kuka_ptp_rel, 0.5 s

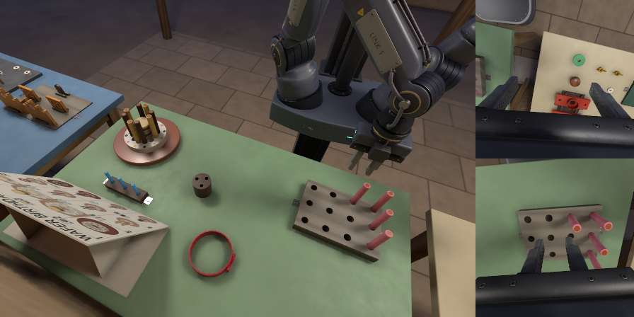R joints -36 41 6 101 -24 54 64, 378 46 187, 0 -1 -100, 12 99 -1, 32. L joints 17 2 -15 104 -18 64 -25, 330 439 265, 0 0 -100, 0 100 0, 110. Torso joints 579. Base. Camera 813 -168 659, -61 -16 -78, -28 96 3

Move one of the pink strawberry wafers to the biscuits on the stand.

R: PTP_REL {A1 -2.84, A2 11.77, A3 -2.17, A4 -3.47, A5 -1.53, A6 -7.93, A7 4.75}
L: PTP_REL {A1 -0.04, A2 -0.06, A3 0.03, A4 0.08, A5 -0.05, A6 -0.01, A7 0.09}
